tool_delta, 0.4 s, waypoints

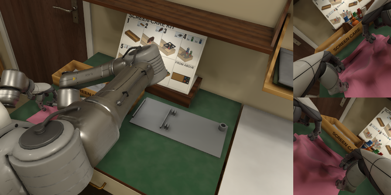R -216 784 738, 1 100 1, 24 -1 97, 40, tips 14 24 133, 25 79 135, 7 79 134, -11 45 62. L -386 784 808, 1 100 1, -53 1 -85, 37, tips 14 -24 134, 26 -78 135, 7 -78 134, -11 -45 62. Base. Camera 800, 6 65 76, 100 -9 0

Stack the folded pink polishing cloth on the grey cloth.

R499504501500500500490t500507499i500497500m500497500r500500500 L499497501500500500491t500494500i500503500m500503500r500500500 B500500500
